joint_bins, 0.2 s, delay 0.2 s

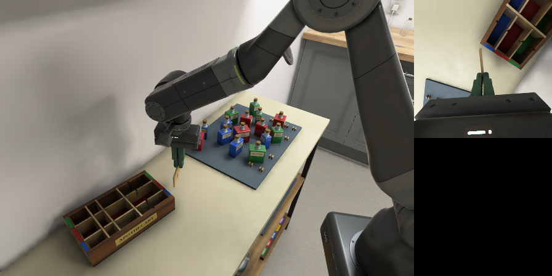R joints 11 45 79 0 56 -102, 580 -168 120, 0 0 -100, 100 1 0, 3. Torso joints 470. Base. Camera 432 375 638, 10 -79 -61, -99 -16 4

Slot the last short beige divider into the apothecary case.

120 134 116 128 133 84 0 128 128 128 128
